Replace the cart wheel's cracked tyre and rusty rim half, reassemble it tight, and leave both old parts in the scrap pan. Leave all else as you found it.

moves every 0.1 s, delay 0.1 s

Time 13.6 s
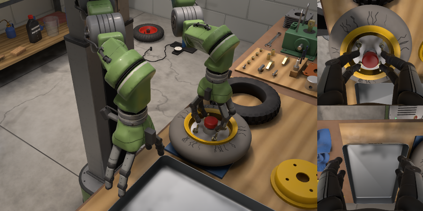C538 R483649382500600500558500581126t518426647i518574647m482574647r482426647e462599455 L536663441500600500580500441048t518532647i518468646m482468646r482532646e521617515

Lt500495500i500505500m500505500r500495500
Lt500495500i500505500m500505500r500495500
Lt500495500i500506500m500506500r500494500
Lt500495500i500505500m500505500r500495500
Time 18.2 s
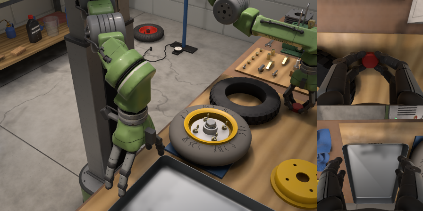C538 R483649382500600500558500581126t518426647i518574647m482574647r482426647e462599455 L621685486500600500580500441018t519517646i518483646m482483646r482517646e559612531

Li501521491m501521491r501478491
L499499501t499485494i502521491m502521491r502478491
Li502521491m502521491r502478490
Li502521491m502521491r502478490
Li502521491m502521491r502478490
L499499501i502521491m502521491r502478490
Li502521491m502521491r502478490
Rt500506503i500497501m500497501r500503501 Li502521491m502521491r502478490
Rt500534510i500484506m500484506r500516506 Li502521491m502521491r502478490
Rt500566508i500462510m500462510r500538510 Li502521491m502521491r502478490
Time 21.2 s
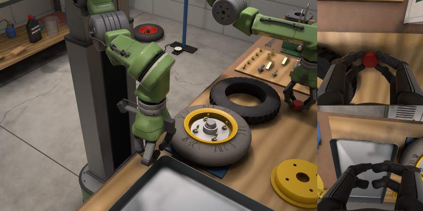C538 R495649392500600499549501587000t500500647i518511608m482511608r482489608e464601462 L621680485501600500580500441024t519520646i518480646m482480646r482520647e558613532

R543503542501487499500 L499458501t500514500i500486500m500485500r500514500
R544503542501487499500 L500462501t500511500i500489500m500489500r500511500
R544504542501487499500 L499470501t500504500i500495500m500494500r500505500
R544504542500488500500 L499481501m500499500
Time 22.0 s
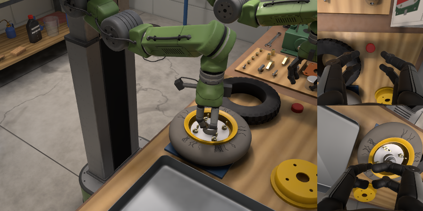C538 R531653425500600500516500599000t500500647i518511608m482511608r482489608e472605472 L621659486500600500581500441048t519532647i518468647m482468647r482532647e559611531

R535502534500490499500 L499499501
R529502527501492499500
R521501520501494499500
R513500513500496499500 L499499500
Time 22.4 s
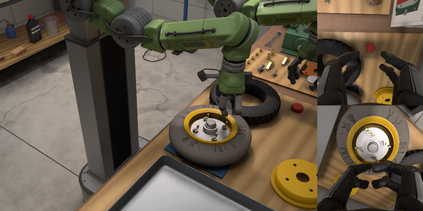C538 R546654439499600500501500600000t500500647i518511608m482511608r482489608e479604474 L621659486500600500581500441048t519532647i518468647m482468647r482532647e559611531

R505500506
hold
hold
hold
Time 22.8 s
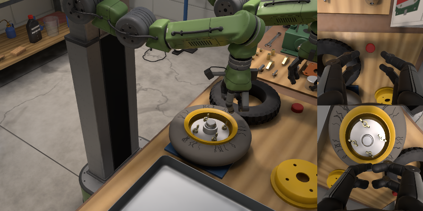C538 R550654443500600500497500600000t500500647i518511608m482511608r482489608e481604474 L621659486500600500580500441048t519532647i518468647m482468647r482532647e559610531

hold
hold
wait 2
R498499500
hold
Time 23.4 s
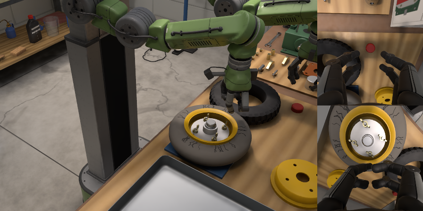C538 R550654442500600500497500600000t500500647i518511608m482511608r482489608e480604474 L621659486500600500581500441048t519532647i518468647m482468647r482532647e559610531

hold
hold
R499505500
R499511500
R499514499
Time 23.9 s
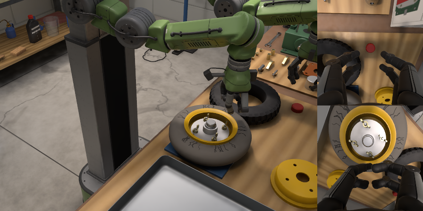C538 R550656442500600500497500600000t500500647i518511608m482511608r482489608e480605474 L621659486500600500581500441048t519532647i518468647m482468647r482532647e559610531

R499515499500500500500
R499519499
R499521500
R499518501
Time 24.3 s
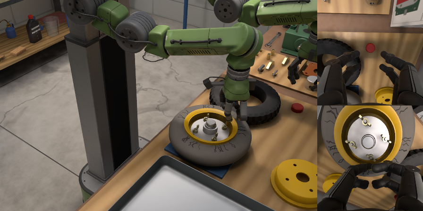C538 R550663442500600500497500600000t500500647i518511608m482511608r482489608e480608474 L621659486500600500581500441048t519532647i518468647m482468647r482532647e559610531

R499512502500496500500
R498506505500476500500
R497502508500453499500
R494499509500440499500
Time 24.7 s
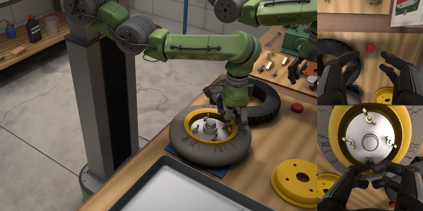C538 R550668443500600500476500597000t500499647i518511608m482511608r482489608e480610475 L621659485500600500581500441048t519532647i518468647m482468647r482532647e559610531

R492499508500437500500e493490504 Le501500499
R490500506500437500500t500504499e493490503
R489499504500445500500t501506498e493491502 Le501498499
R492495502500484500500
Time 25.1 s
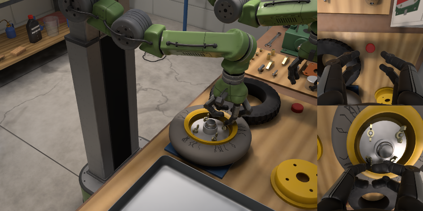C538 R548667445500600500410500543000t500495648i518511608m482511608r482489608e477607476 L621659486500600500581500441048t519532647i518468647m482468647r482532647e559611531

R495491501500527500500t501508497
R498490498500552500500t501508497
R498494495501558501500t501506498
R499497494501557501500t500501500
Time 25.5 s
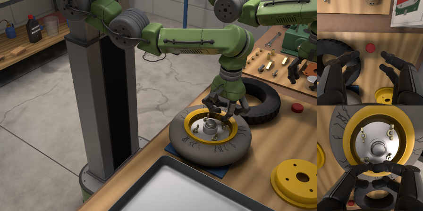C538 R546664445500600500430500572000t500503646i518511608m482511608r482489608e475607477 L621659486500600500581500441048t519532647i518468647m482468647r482532647e559610531

R498499494500557501500t500497501
R498499495500556500500
R499499495500556500500
R499499496500556500500
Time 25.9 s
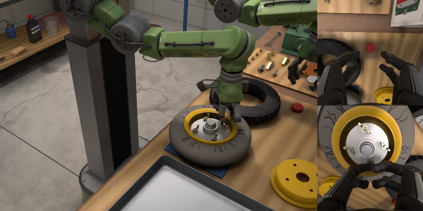C538 R546664443500600500503500600000t501501646i518511608m482511608r482489608e476610476 L621659485500600500580500441048t519532647i518468647m482468647r482532647e559610531

R498499496500557501500e503505497
R498499495500557501500e503504497
R498500495500557500500e503504497
R498501495500556500500e503508497 Le501500499
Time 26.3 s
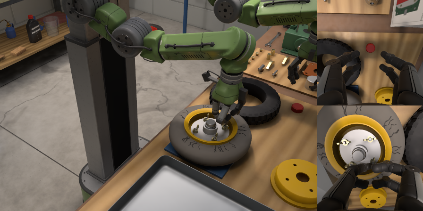C538 R546664441500600501574500568000t501500647i518511608m482511608r482489608e477612475 L621659486500600500581500441048t519532647i518468647m482468647r482532647e559611531

R498502495500556500500
R498506497500556500500
R499510499500549500500
R503508501500510500500
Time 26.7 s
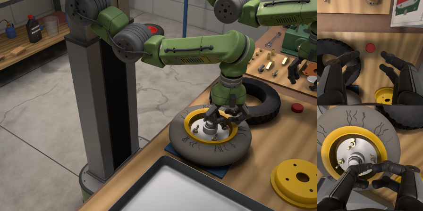C538 R545666439500600500600500496000t501500647i518511608m482511608r482489608e478616474 L621659486500600500581500441048t519532647i518468647m482468647r482532647e560611531

R508503501500466500500
R509500503500441500500
R508499505500436499500
R506499508500436499500e503489501 Le501498499
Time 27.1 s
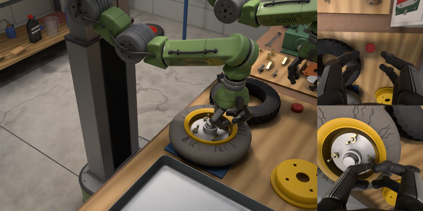C538 R548668439500600500592500539000t500498647i518511608m482511608r482489608e480616473 L621659485500600500580500441048t519532647i518468647m482468647r482532647e560611531

R504499510500436499500t500503499e501490503
R501499511500436500500t500504499e499490504 Le501498499
R498500512500436500500e497493504
R495500512500436500500t501506498e495493505 Le501499499
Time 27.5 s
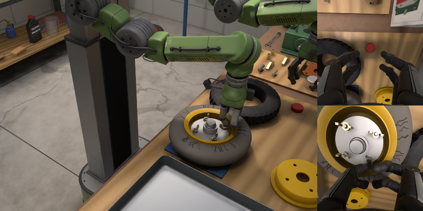C538 R550667442500600500527500596000t499497648i518511608m482511608r482489608e480612474 L621659485500600500580500441048t519532647i518468647m482468647r482532647e559611531

R492500510500436499500t501506498e493492505 Le501499499
R490500507500436500500t501507498
R489499505500445500500t502507497
R491494503500486500500t502507497
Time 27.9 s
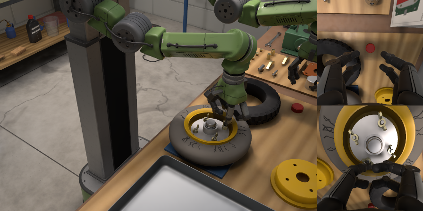C538 R548667445500600500442500581000t499498648i518511608m482511608r482489608e477609476 L621659486500600500581500441048t519532647i518468647m482468647r482532647e559611531

R495489501501532500500t502507497
R497490497500558501500
R498494493500564501500t500500501
R498498492500564500500t499496502
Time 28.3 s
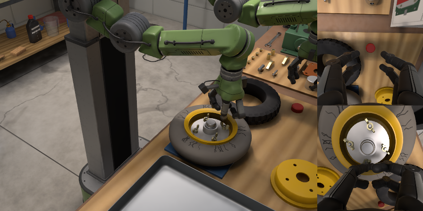C538 R546664445500600500481500598000t501505645i518511608m482511608r482489608e476609477 L621659486500600500581500441048t519532647i518468647m482468647r482532647e560611531

R498499492500563500500
R498500493500563500500
R498499493500563500500t500498500
R497500493500564500500t500499500e504506496
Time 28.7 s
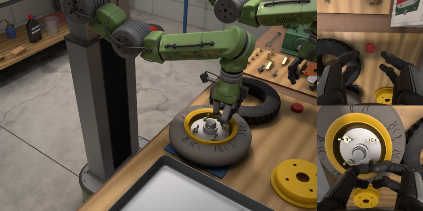C538 R546664441500600500564500577000t500501647i518511608m482511608r482489608e477613475 L621659485500600500580500441048t519532647i518468647m482468647r482532647e560611531

R497502493500564500500e504504496
R498507496500563500500
R500511498500555500500
R504508500500514500500
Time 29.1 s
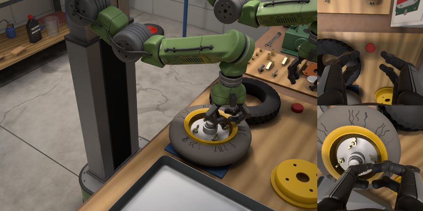C538 R545666439500600500600500498000t500500647i518511608m482511608r482489608e477616474 L621659486500600500580500441048t519532647i518468647m482468647r482532647e560611531

R508503501500468500500
R509500503500442500500
R507499505500437499500
R505499508500436499500
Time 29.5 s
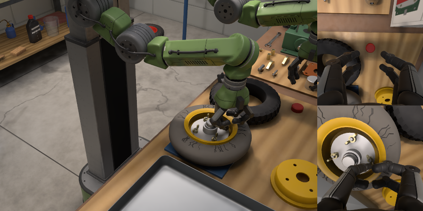C538 R548668439499600500592500539000t500498647i518511608m482511608r482489608e480616473 L621659485500600500580500441048t519532647i518468647m482468647r482532647e560611531

R504499510500436500500
R501500511500436500500t501504499
R498500512500436500500
R494500512500436500500t501505498e494490504 Le501498499
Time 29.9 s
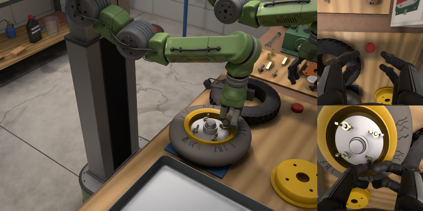C538 R550668442500600500527500596000t499497648i518511608m482511608r482489608e480613474 L621659485500600500580500441048t519532647i518468647m482468647r482532647e560611531

R492500510501436500500t501505498
R489500507501437500500t502506498
R489499504500445500500
R491494502500486500500t502507498
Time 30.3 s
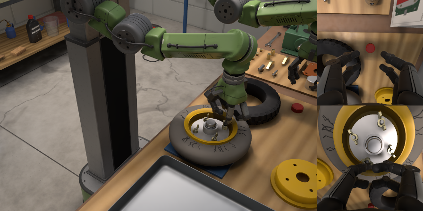C538 R548667445500600500442500582000t500498647i518511608m482511608r482489608e477610476 L621659486500600500581500441048t519532647i518468647m482468647r482532647e560611531

R495489500500532500500
R496489497500558500500
R497494494500564500500
R498498493501564501500t499497501
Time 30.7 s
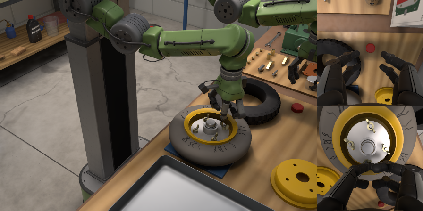C538 R546664445500600500480500598000t501504646i518511608m482511608r482489608e476610477 L621659486500600500581500441048t519532647i518468647m482468647r482532647e560611531

R499499493501560501500t499496501
R499499496500539500500
hold
R499499500
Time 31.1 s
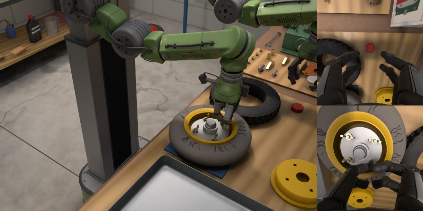C538 R546664442500600500547500589000t500501647i518511608m482511608r482489608e477613475 L621659485500600500580500441048t519532647i518468647m482468647r482532647e560611531

hold
R499500500500504500500
R498500497500525500500e502500498
R498500494500548500500
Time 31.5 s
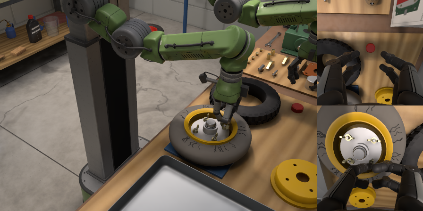C538 R546664442500600500558500582000t500500647i518511608m482511608r482489608e477614475 L621659486500600500581500441048t519532647i518468647m482468647r482532647e560611531

R498500493500560500500
R498502493500563500500
R498507496500564500500
R499511499500555500500
